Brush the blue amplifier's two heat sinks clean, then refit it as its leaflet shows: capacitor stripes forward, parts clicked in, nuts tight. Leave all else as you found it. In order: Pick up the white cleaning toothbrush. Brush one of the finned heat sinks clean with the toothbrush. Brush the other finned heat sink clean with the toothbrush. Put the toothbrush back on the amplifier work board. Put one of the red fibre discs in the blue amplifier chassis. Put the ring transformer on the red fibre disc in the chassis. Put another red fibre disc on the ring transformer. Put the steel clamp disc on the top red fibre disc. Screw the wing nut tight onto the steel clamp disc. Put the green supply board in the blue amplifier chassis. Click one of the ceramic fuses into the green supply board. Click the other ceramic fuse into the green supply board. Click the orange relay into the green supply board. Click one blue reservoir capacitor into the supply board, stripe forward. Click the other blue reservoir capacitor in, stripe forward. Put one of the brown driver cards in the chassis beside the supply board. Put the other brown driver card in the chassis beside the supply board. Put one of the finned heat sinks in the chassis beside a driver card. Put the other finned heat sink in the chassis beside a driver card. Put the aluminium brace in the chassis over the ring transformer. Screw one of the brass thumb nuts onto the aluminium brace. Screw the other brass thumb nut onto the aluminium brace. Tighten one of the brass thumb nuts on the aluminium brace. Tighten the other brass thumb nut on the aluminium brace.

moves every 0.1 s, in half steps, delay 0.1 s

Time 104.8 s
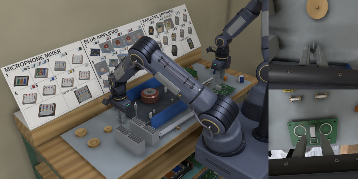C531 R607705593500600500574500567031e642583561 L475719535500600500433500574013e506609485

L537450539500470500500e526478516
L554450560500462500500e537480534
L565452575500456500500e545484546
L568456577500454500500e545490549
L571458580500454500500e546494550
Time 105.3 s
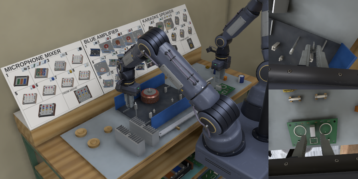C531 R607705593500600500574500567031e642583562 L487707549500600500413500549013e514603490

L571462580500454500500
L571470580500454500500
L571474580500452500500
L564482572500456500500
L554492560501460501500
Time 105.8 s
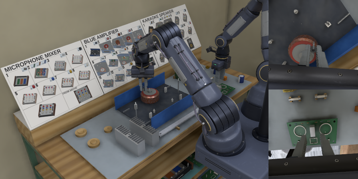C531 R607705593500600500574500567031e642583561 L505698571500600499400500508013e528603504

L533504538501472501500
L516512518501484499500
L504510504
L501502499
hold
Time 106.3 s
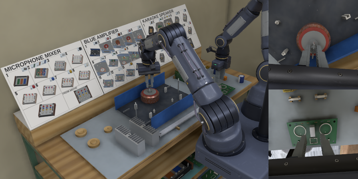C531 R607705593500600500574500567031e642583561 L512700579500600500400500490013e533607511

hold
hold
L500502497
L500504494
L500506494
L500506497
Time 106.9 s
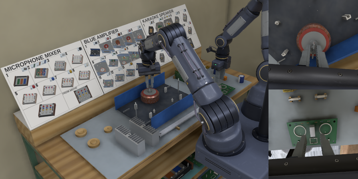C531 R607705593500600500574500567031e642583561 L512701578500600500400500491013e533607511

L500508497e508504510
L500508497e512504511
L501508499e512504511
L501508499e509506508
L501506499e506504505
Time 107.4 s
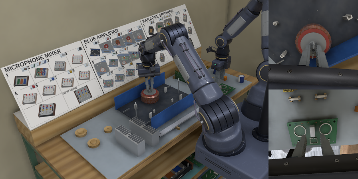C531 R607705593500600500574500567031e642583562 L511703578500600500400500490013e535607513

L501506499e502504504
Le499504501
L500498497
L501498499500500500500
hold
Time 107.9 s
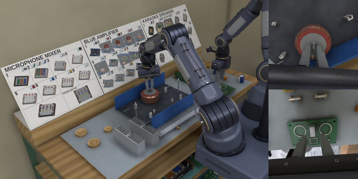C531 R607705593500600500574500567031e642583562 L511704578500600500400500490013e536608514

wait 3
L501498499500546500500
L501498499500592500500
L501498499500614500500
L501498499500616500500
L501498499500616500500
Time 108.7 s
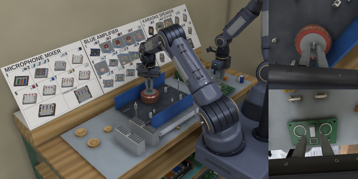C531 R607705593500600500574500567031e642583561 L511704578500600500409500542013e533608512

L503498500501616499500
L503498500501616499500
L504498498500614500500
L503498497499614499500e467516489
L503498497499616499500
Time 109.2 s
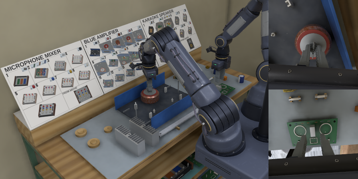C531 R607705593500600500574500567031e642583561 L511704578499600500490500600013e526610509

L503498497499614499500
L503498497499612499500
L503498497499614499500
L503498497499614499500
L503498497499616499500
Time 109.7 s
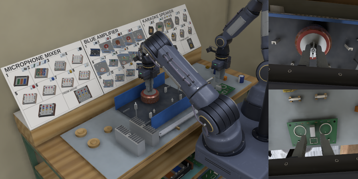C531 R607705593500600500574500567031e642583562 L511704578499600500575500567013e519613506

L503498497499616499500e473524494
L503498497500616500500
L503498497500612500500
L503498497499614499500
L503498497499616499500
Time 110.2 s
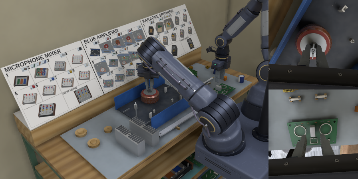C531 R607705593500600500574500567031e642583562 L511704578500600500595501469013e513618504

L503498497500614500500
L501498499500614500500e481524497
L501498499500614500500
L501498499500614500500
L501500499500612500500
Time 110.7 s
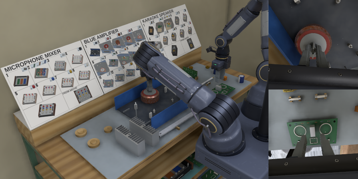C531 R607705593500600500574500567031e642583562 L511704578500600500509500400013e509623503

L501500499500614500500
L501498499500616500500e484526497
L501498499500616500500
L501498499499616499500
L501500499500608500500
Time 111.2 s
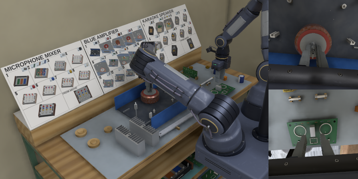C531 R607705593500600500574500567031e642583562 L511704578500600500419500441013e505628502

L501498499500568500500
hold
L501498499500504500500
hold
hold
L501498499500500500533
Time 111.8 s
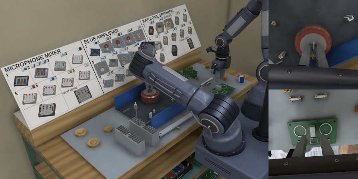C531 R607705593500600500574500567031e642583562 L511704578500600500401500489013e504629501

hold
hold
hold
hold
hold
L501500499500492500500
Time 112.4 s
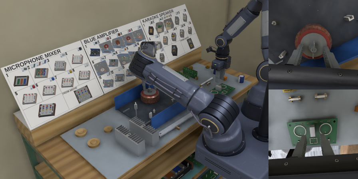C531 R607705593500600500574500567031e642583562 L511704578500600500401500489046e504629502

L501500499500454500500
L501498499500412500500e506492503
L500496497501388501500
L501498496500386500500
L501500496500386500500
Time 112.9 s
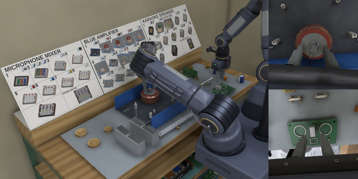C531 R607705593500600500574500567031e642583562 L511704578500600500420500439046e505627502

L500498497500386500500e512488505
L501498499500388500500
L500498500500388500500
L501498499500388500500
L500498497500386500500e513486506
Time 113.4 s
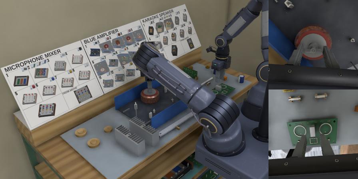C531 R607705593500600500574500567031e642583561 L512704578500600500512500401046e509623503

L500498497500386500500
L500498497499388501500
L501498499499386501500
L501498499501386501500e516486506
L500498497501386501500
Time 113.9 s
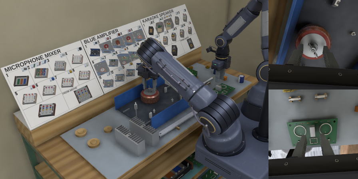C531 R607705593500600500574500567031e642583562 L512704578500600499592500461046e514618505

L500500497500386500500
L501498499500388500500
L501498499500386500500
L500498497501388501500
L500498497501386501500e516490506
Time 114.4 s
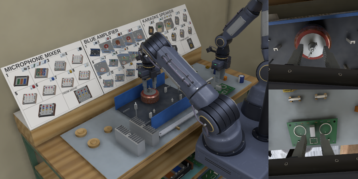C531 R607705593500600500574500567031e642583562 L512704578500600500586501551046e519614507

L500498497501384499500
L500500497501386499500
L500498497500386500500
L503498497500386500500
L501498499501384501500
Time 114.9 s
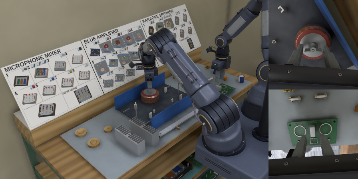C531 R607705593500600500574500567031e642583562 L511704578500600500489500599046e525611509

L500498497500386500500
L500498497500388500500
L500498497500384500460
L501498499500388500460e525498512
L501500499500394500460
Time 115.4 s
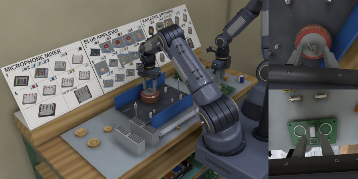C531 R607705593500600500574500567031e642583562 L511704578500600500408500540046e533608512

L500500497501432501463
L500498497
hold
hold
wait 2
L503498497500548500500
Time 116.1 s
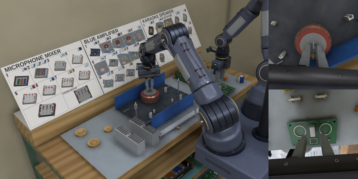C531 R607705593500600500574500567031e642583562 L511704578500600500401500490013e536608514

L503498497499594499500
L503498497500614500500
L503498497500614500500e465510488
L501498496500616500500
L501498496500614500500
